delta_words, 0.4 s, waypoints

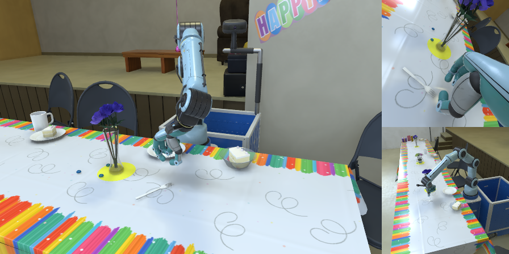R -93 453 845, 1 100 1, -75 0 66, 14, tips 20 32 128, 21 76 130, 7 52 88, -12 48 79, -25 46 71. Camera 1284, -1 36 93, 100 3 0

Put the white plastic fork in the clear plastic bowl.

R left 65 down 30 near 37 tipnear 1 cw 14 tipleft 1 close 5t500505498i500495498m500500497r500500497l500500498
